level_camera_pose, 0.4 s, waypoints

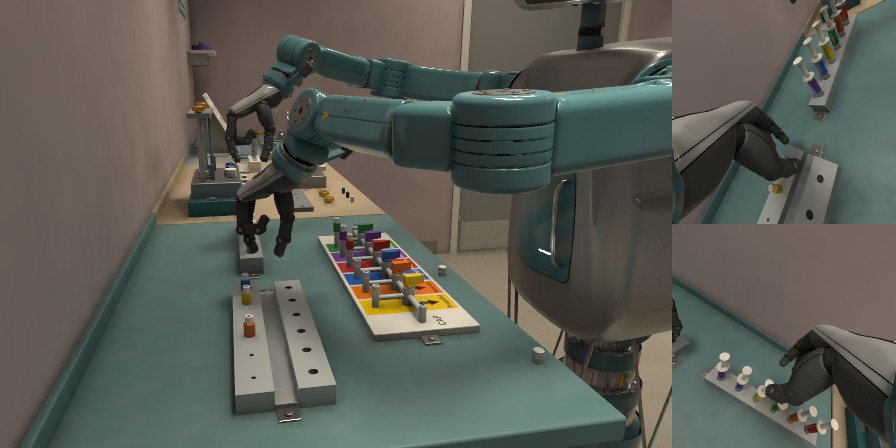R -163 142 1017, 5 97 -24, -98 0 -20, 21, tips 15 22 124, 15 72 125, 6 44 74. L -107 249 783, 1 100 0, 91 0 -40, 16, tips 15 -25 124, 15 -69 125, 7 -43 74. Base. Camera 335, 0 26 96, 100 0 0
R459535504505597476402500480021t500500500i500500500m500500500 L473562446501600500591500460016t500500500i500500500m500500500 B500500500

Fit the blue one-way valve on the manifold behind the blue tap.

L466570439500600500591500460016t499501500
